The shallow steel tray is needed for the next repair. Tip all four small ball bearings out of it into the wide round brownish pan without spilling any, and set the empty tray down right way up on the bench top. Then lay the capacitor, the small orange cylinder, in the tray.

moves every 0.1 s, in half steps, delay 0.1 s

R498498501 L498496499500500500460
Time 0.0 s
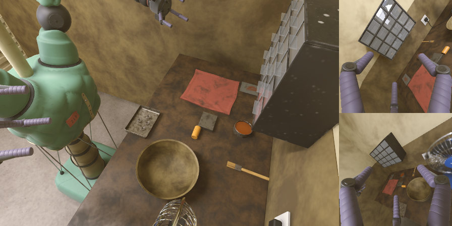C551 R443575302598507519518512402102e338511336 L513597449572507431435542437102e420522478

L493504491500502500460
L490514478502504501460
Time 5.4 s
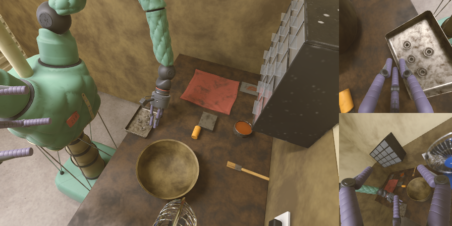C551 R443575302598507519518512402102e338511336 L486689382479583448407500538018e473561444

L498504501
hold
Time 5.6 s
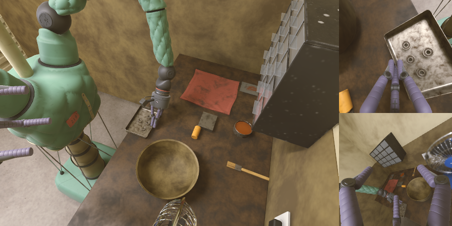C551 R443575302598507519518512402102e338511336 L486689382478583448407499538008e473561444

hold
hold
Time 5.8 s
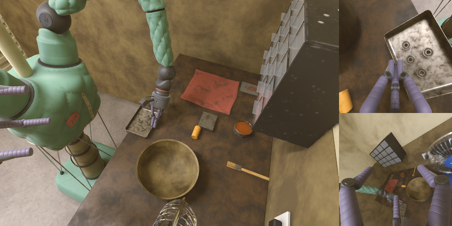C551 R443575301598507519518512402102e338511336 L486690382478583448407499538007e473561444

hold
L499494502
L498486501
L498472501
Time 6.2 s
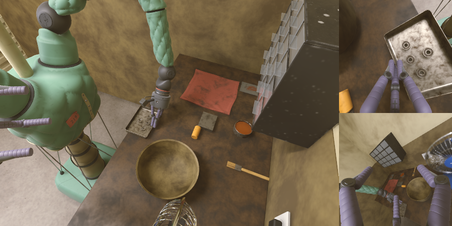C551 R443575301598507519518512402102e338511336 L486689382478583448407499538007e473561444

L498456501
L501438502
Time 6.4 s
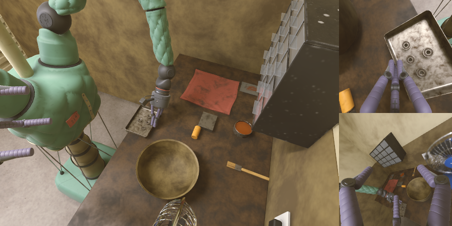C551 R443575302598507519518512402102e338511336 L486687382479583448407500538007e472559444

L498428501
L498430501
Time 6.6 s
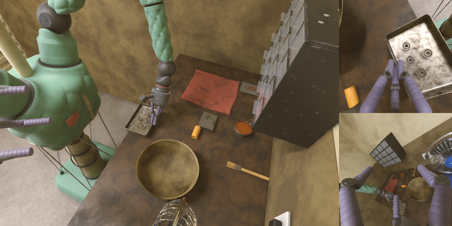C551 R443575302598507519518512402102e338511336 L486681382479583448407500538011e470554445

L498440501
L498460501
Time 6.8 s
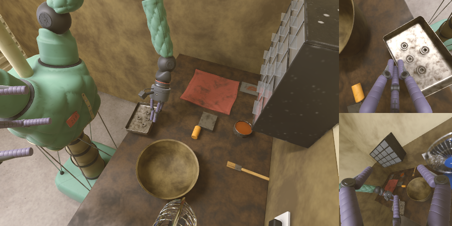C551 R443575302598507519518512402102e338511336 L486676382479583448407500538011e468550445

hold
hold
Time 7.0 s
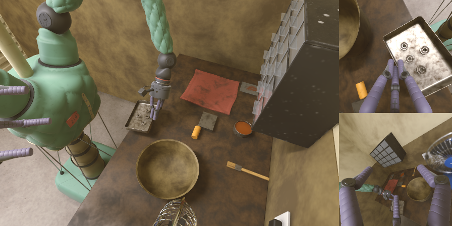C551 R443575302598507519518512402102e338511336 L486674382479583448407500538011e467549445

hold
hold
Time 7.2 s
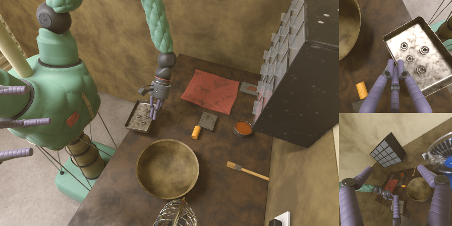C551 R443575302598507519518512402102e338511336 L486674382479583448407500538011e467549445

L499508502
L499520502
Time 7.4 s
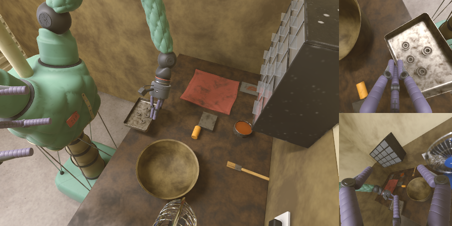C551 R443575302598507519518512402102e338511336 L486674382479583448407500538008e467549445

L499536502
L498546501
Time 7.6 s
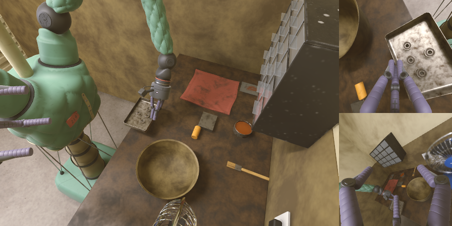C551 R443575302598507519518512402102e338511336 L486677382479583448407499538007e468551445

L498550501
L498550501
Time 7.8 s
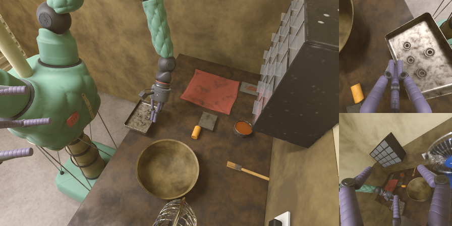C551 R443575302598507519518512402102e338511336 L486681382478583448407499538007e470554445

L497544503
L497534503
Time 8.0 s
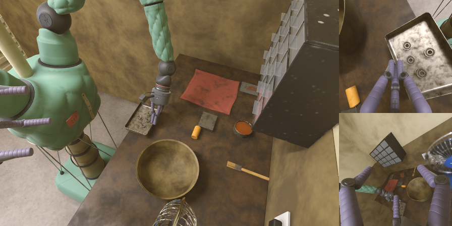C551 R443575302598507519518512402102e338511336 L486685382478583448407499538007e471558444

L496524501
L498516501
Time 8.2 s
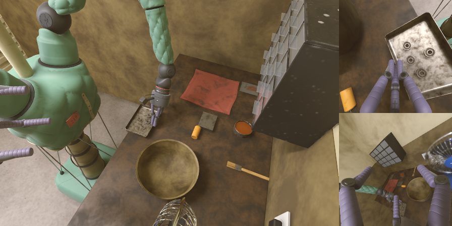C551 R443575302598507519518512402102e338511336 L486688382478583448407499538007e472560444

L498510501
L498504501
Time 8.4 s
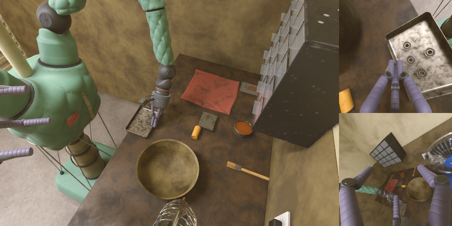C551 R443575302598507519518512402102e338511336 L486689382478582448407499538007e473561444

L498496501
L498488501
